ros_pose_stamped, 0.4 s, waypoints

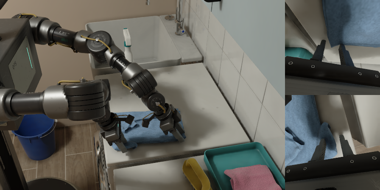R 496 -127 30, 34 8 -94, 9 -99 -5, 37. L 719 -68 26, 53 -2 -85, 10 99 4, 36. Base. Camera 613 -1078 995, -3 80 -61, 100 2 -3
right_pose: {position: {x: 0.4957, y: -0.1267, z: 0.0301}, orientation: {x: -0.983, y: -0.041, z: -0.175, w: 0.033}}
right_gripper: {position: 0.0370}
left_pose: {position: {x: 0.7194, y: -0.0683, z: 0.0257}, orientation: {x: 0.052, y: 0.960, z: 0.005, w: 0.275}}
left_gripper: {position: 0.0365}
base: {forward: 0.0000, left: 0.0000, turn_left: 0.000}

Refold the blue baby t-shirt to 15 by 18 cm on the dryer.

right_pose: {position: {x: 0.4960, y: -0.1269, z: 0.0244}, orientation: {x: -0.983, y: -0.040, z: -0.175, w: 0.033}}
left_pose: {position: {x: 0.7198, y: -0.0685, z: 0.0206}, orientation: {x: 0.052, y: 0.960, z: 0.005, w: 0.275}}
